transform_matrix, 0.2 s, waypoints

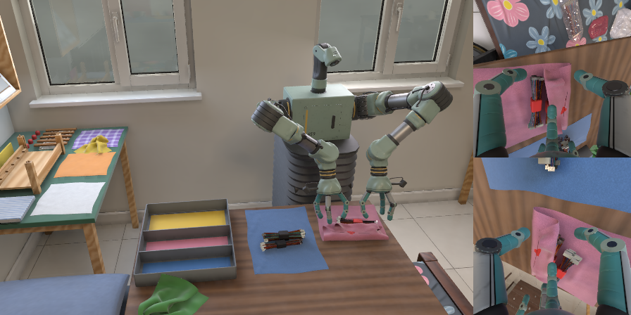R 472 -59 64, 38 4 -92, -84 43 -33, 80, tips 0 -48 147, 41 24 147, -41 24 147. L 487 123 66, 38 -2 -92, 85 39 35, 83, tips 0 48 147, 46 -26 147, -41 -24 147. Base. Camera 1656 -543 973, -88 10 -47, 12 99 -2
right matrix: -0.381 -0.843 0.380 0.472 -0.903 0.428 0.041 -0.059 -0.198 -0.328 -0.924 0.064; gripper: 0.080; thumb: 0.000 -0.048 0.147; index: 0.041 0.024 0.147; middle: -0.041 0.024 0.147
left matrix: -0.351 0.854 0.384 0.487 0.921 0.388 -0.021 0.123 -0.167 0.346 -0.923 0.066; gripper: 0.083; thumb: 0.000 0.048 0.147; index: 0.046 -0.026 0.147; middle: -0.041 -0.024 0.147
base: 0.000 0.000 0.000

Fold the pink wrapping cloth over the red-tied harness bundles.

right matrix: -0.216 -0.936 0.278 0.478 -0.971 0.236 0.042 -0.058 -0.105 -0.261 -0.960 0.073; index: 0.042 0.024 0.147; middle: -0.042 0.024 0.147
left matrix: -0.189 0.940 0.284 0.492 0.978 0.205 -0.030 0.124 -0.086 0.272 -0.958 0.075; gripper: 0.080; index: 0.042 -0.024 0.147; middle: -0.042 -0.024 0.147
